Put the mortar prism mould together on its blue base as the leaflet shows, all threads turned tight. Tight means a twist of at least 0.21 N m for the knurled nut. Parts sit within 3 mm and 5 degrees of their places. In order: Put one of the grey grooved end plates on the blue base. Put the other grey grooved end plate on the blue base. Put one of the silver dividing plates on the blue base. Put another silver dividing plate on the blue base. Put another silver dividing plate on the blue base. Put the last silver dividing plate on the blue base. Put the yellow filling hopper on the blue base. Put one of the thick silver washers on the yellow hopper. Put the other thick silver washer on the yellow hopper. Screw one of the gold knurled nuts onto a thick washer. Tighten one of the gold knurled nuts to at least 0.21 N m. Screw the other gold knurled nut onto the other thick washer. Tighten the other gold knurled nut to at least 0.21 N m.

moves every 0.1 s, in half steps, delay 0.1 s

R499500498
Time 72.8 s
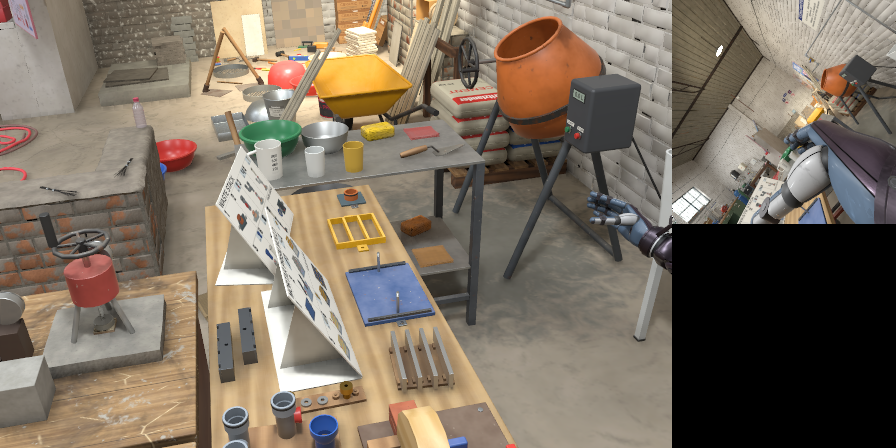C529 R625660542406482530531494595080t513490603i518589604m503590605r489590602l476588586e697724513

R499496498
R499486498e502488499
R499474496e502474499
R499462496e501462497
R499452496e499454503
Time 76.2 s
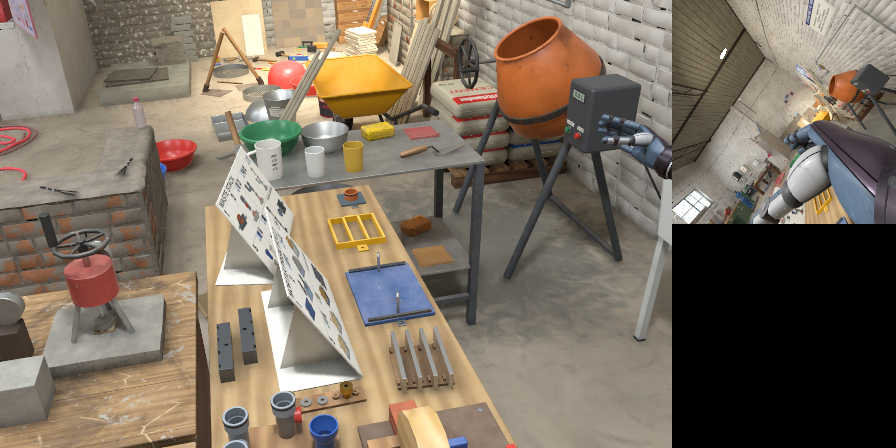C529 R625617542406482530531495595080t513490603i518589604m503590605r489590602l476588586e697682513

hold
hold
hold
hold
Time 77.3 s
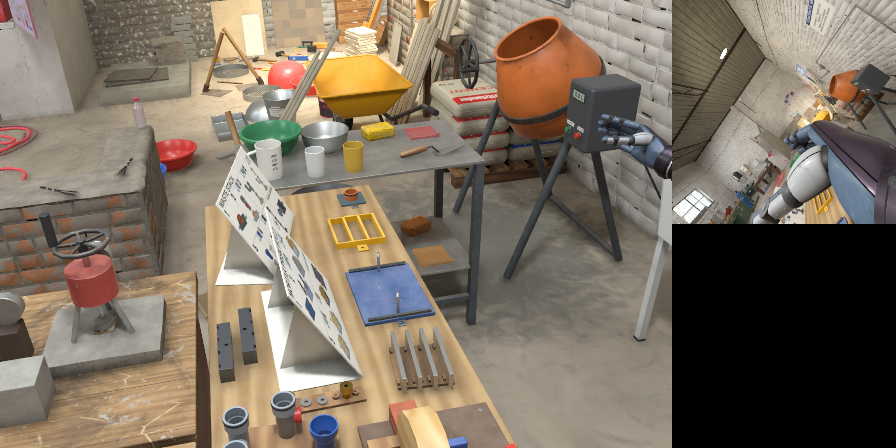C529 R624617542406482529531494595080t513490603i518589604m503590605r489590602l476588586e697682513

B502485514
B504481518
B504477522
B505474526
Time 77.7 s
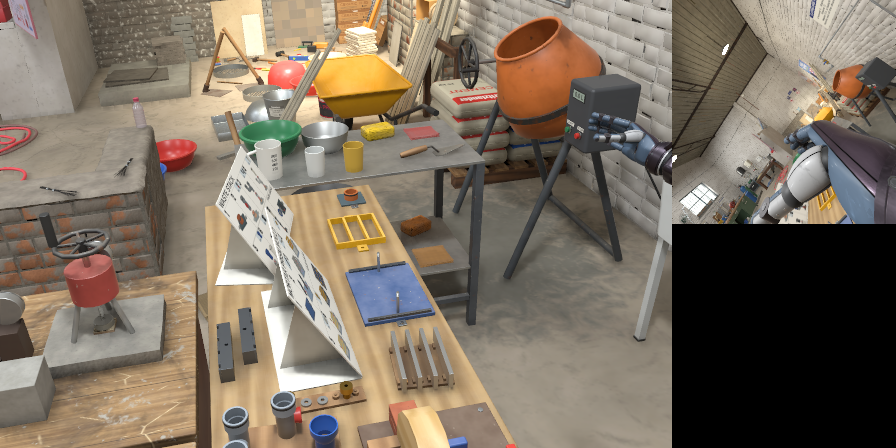C529 R621617546405482525526495596080t513490603i518589604m503590605r489590602l476588586e695682519

B506470529
B507466533
B507463536
B508460539
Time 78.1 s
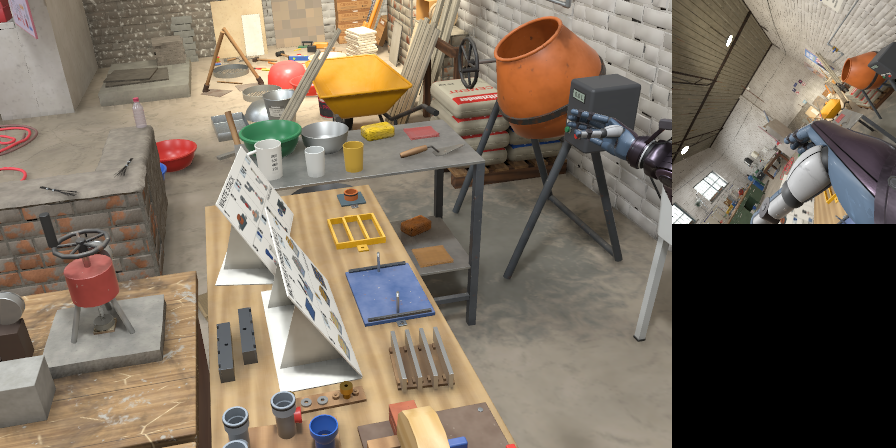C529 R613617553403482517518495598080t513490603i518589604m503590605r489590602l476588586e689682532

B509457542
B510454545
B510451548
B511448551
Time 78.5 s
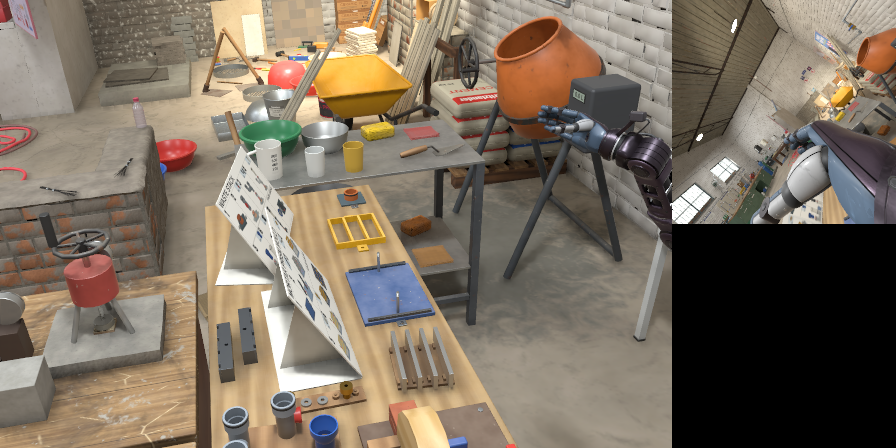C529 R601617561402482505506495600080t513490603i518589604m503590605r489590602l476588586e680682549

B512446553
B513444555
B513442557
B513439559
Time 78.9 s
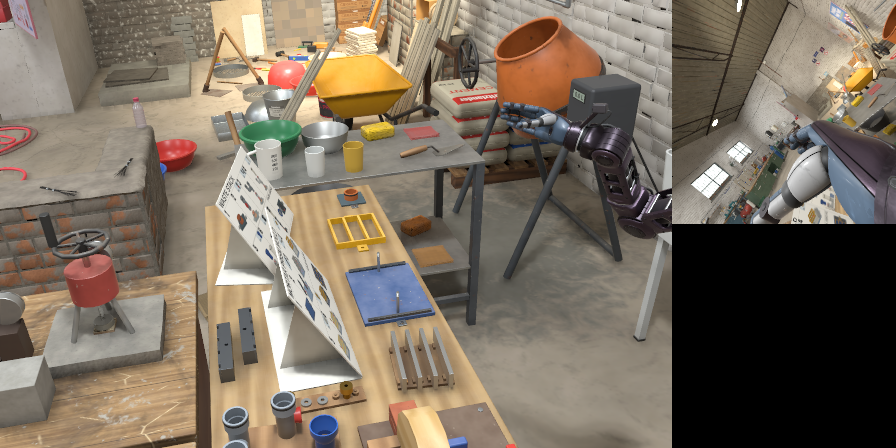C529 R584617570402482490490495599080t513490603i518589604m503590605r489590602l476588586e664682569

B513438561
B514436562
B515435564
B515435564
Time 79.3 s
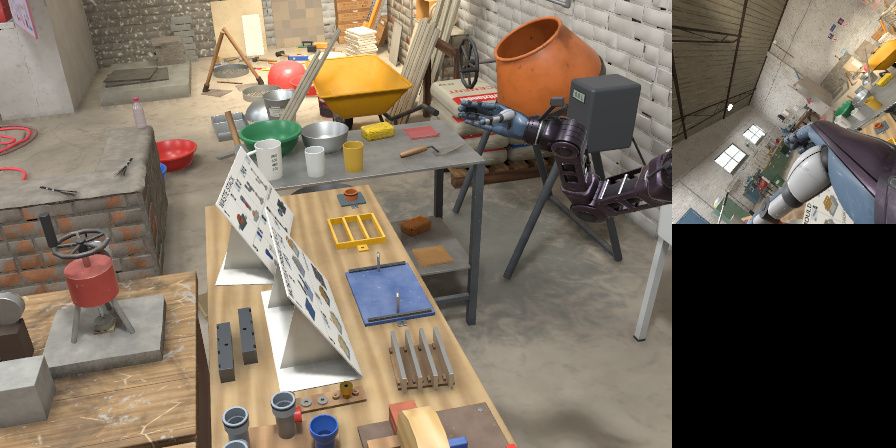C529 R564617576405482473473495596080t513490603i518589604m503590605r489590602l476588586e643682589

B516434566
B516433566
B516432567
B515432567
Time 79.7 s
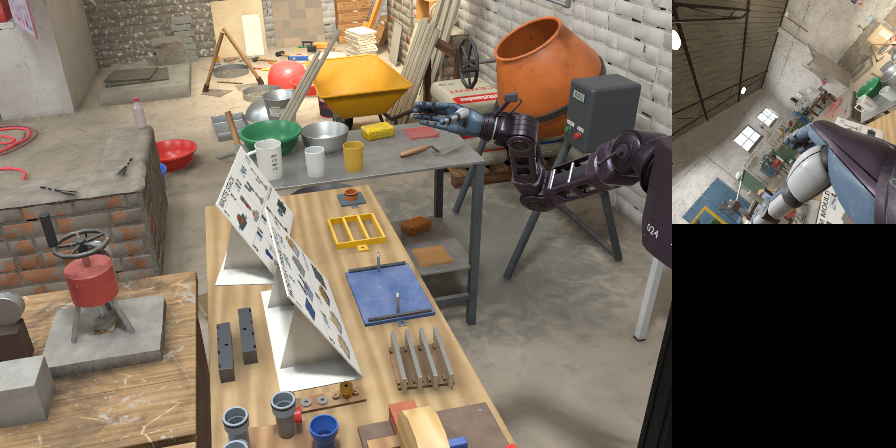C529 R541617579412482455456495589080t513490603i518589604m503590605r489590602l476588586e617681607

B515431567
B515432566
B516433566
B516434565
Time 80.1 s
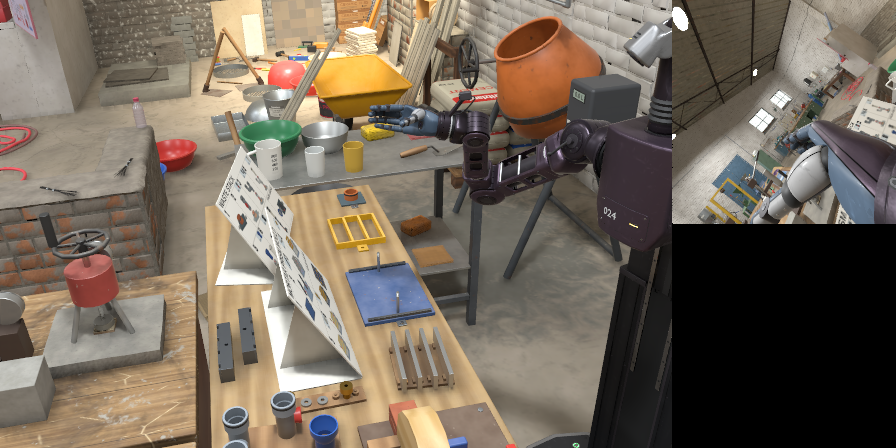C529 R519617577422482439439495579080t513490603i518589604m503590605r489590602l476588586e587681619

B515434565
B514436563
B514437562
B514438560
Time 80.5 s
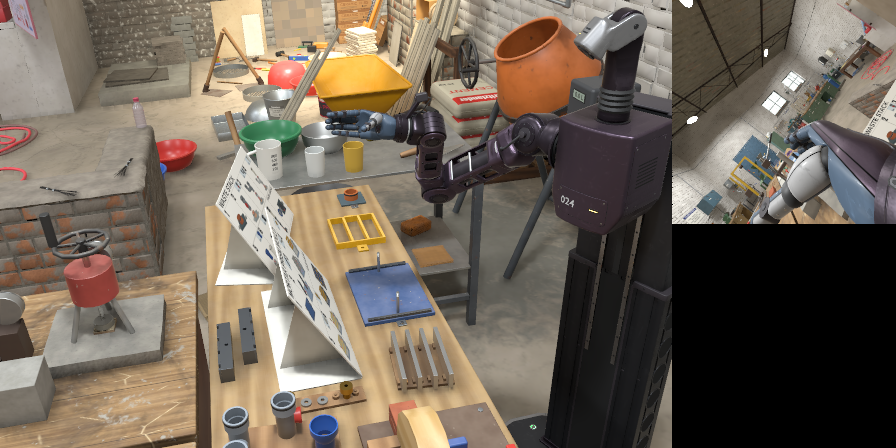C529 R497617572435482426426495567080t513490603i518589604m503590605r489590602l476588586e556681625

B514440559
B513442557
B512444555
B511446553
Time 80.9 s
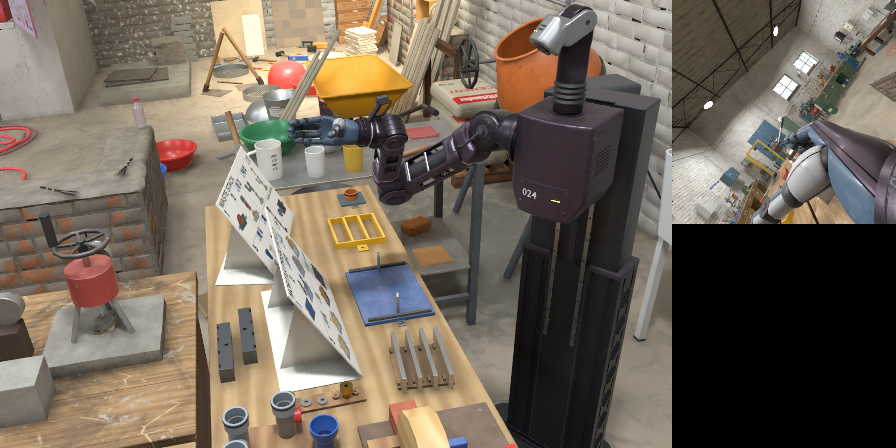C529 R478617563448482416416495553080t513490603i518589604m503590605r489590602l476588586e528681625

B511450549
B510453546
B509455544
B508458541
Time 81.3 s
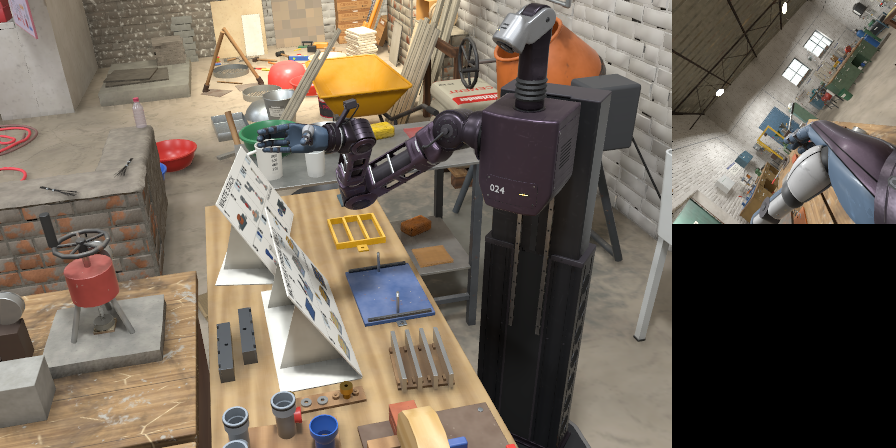C529 R463617552462482409408495540080t513490603i518589604m503590605r489590602l476588586e499681621

B508461538
B507465534
B507468531
B506472528
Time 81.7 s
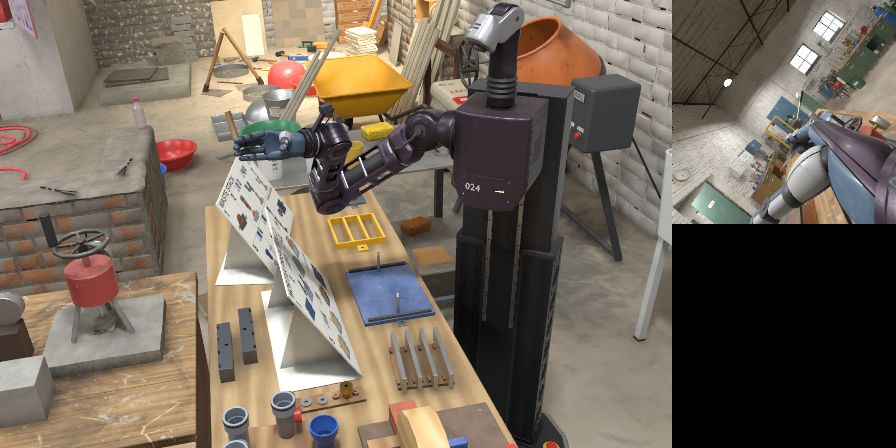C529 R455617545470482406405495531080t513490603i518589604m503590605r489590602l476588586e486681617

B505476524
B503479521
B503482517
B502486513
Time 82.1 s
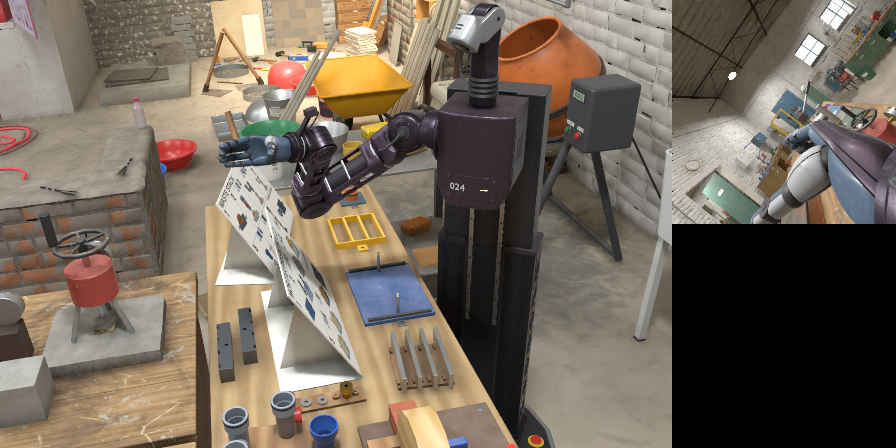C529 R449617538477482404403495524080t513490603i518589604m503590605r489590602l476588586e473681612

B502491509
B501495505
hold
hold
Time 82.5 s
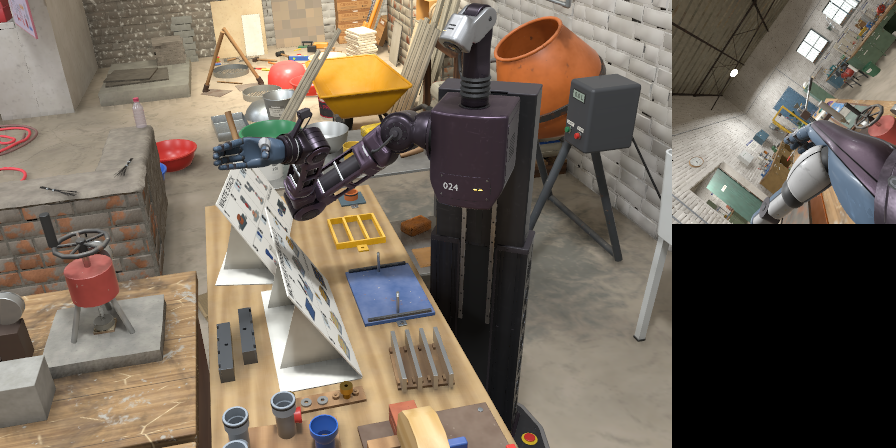C529 R447617537479482404403495522080t513490603i518589604m503590605r489590602l476588586e470681611

hold
hold
hold
hold
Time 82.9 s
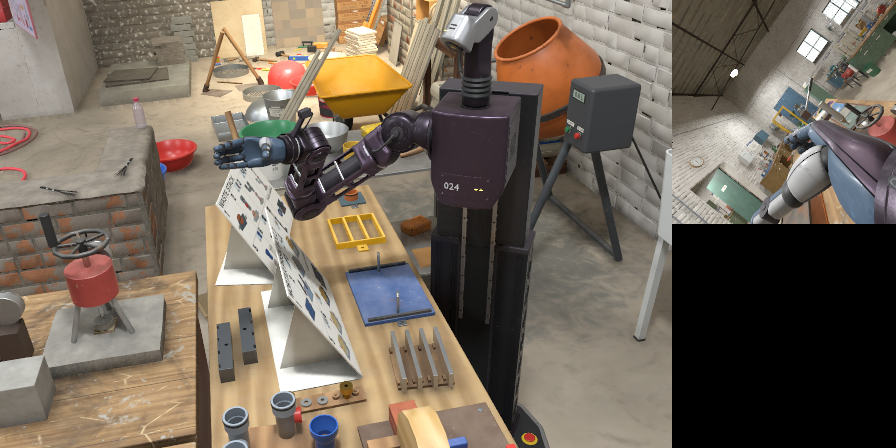C529 R447617537479482404403495523080t513490603i518589604m503590605r489590602l476588586e470681611

hold
R501508498507500500500t500503501i500497501m500496500r500497500l500498501
R497518498514498501500t500512501i500488501m500488500r500488500l500491504
R491528498524498501500m500488500r500488500
R487536498532498501500t500512500i500489500m500488500r500489500
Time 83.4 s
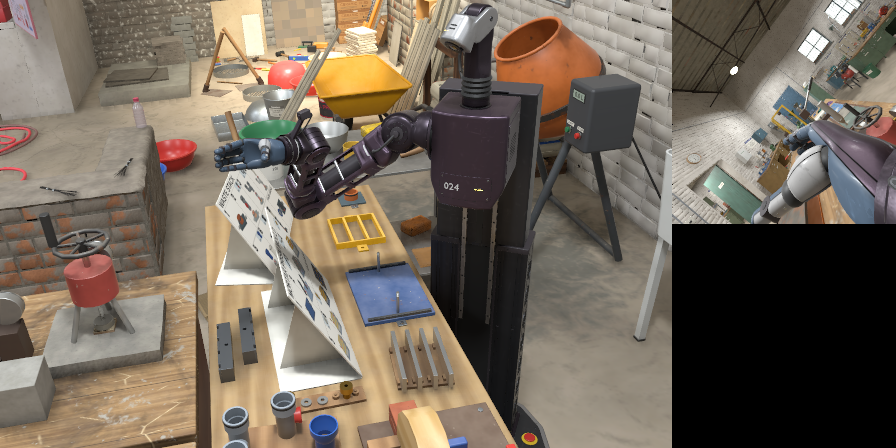C529 R447620536480489403403493521071t513497605i518580606m503582605r490582602l476582589e470680615

R485542496536498502500t500502500i500501500m500499500l500495502
R485546494539498502500t500513500i500493500m500495500r500494500l501493502e490468540
R485546494540498500500t500504500i500497500m500495500
R485546494540498500500m500495500l500497501
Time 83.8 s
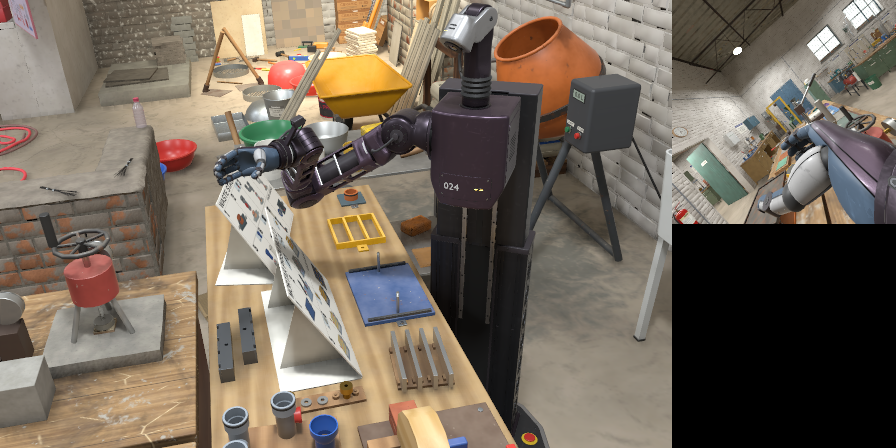C529 R444628536481510402402488518057t513505605i518575606m503576605r490574602l477576591e468676620

R486546495539498502500t500507499i500496500m500497500e486452535
R485548494540498503500t502524496i500488499m500494499e483438540
R485546494542498501500t500498500i500499500m500500499
R485546494540498500500m500502500
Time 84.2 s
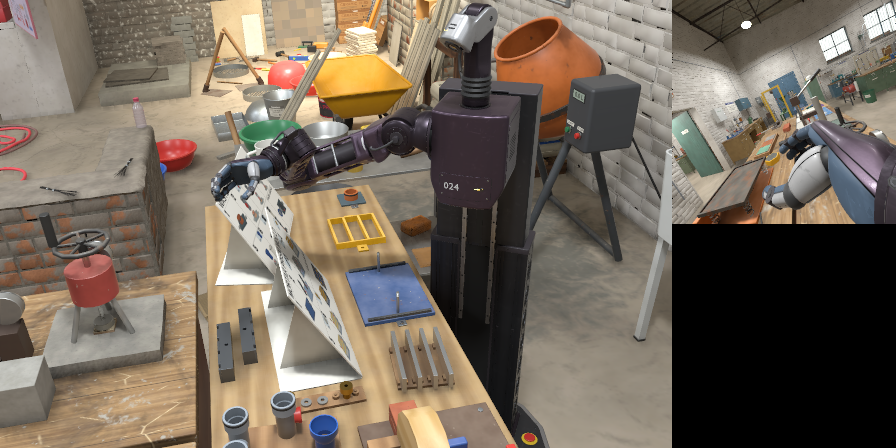C529 R440639535482536408402482513037t513518604i518567606m503569605r490571602l477573592e465667627

R484546491540496500500e487466500
R486548489540496500500e486462499
R484548491539498502500e484448498
R486548492539498502500
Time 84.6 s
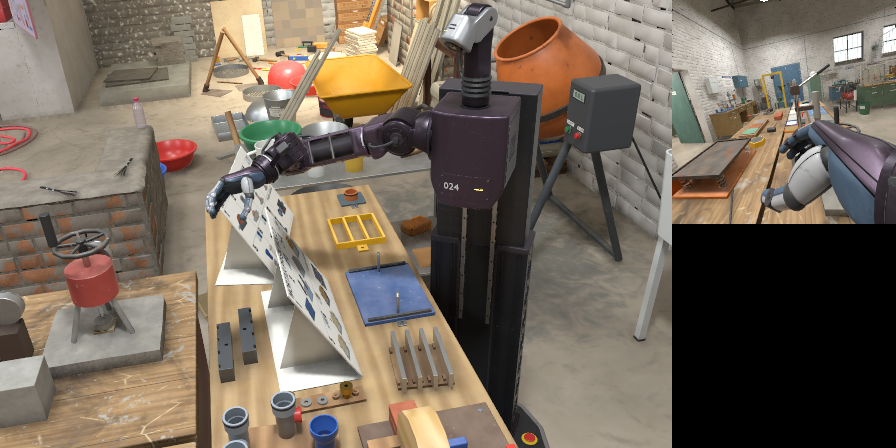C529 R437649534484560421402480505049t513509605i518570606m503571605r490571602l477573592e462658628

R484548491539498502500
R483546492539498502500e487460478
R483546492539498502500e491510466
R488550489540496500500e490512460
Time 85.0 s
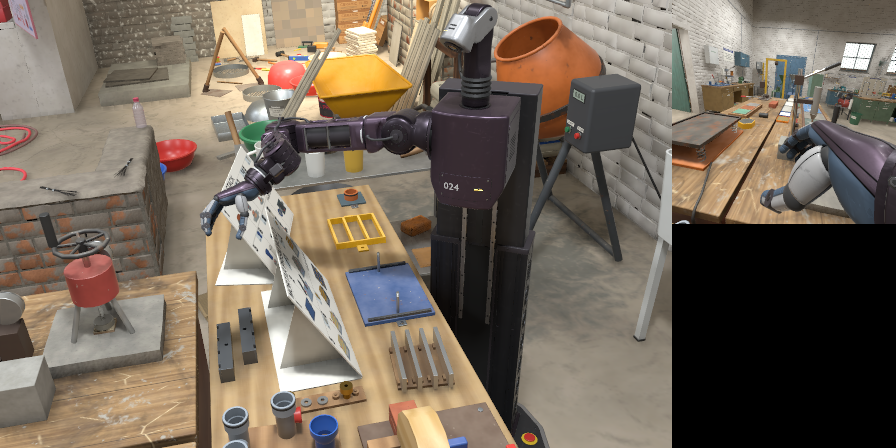C529 R432661533483580442403478497049t512508605i518570606m503571605r490571602l477573592e459647624

R488546489537496501500e489486464
R489538492532498501500e489468474
R489540494530498500500e489464474
R486548499534498498500e491470473
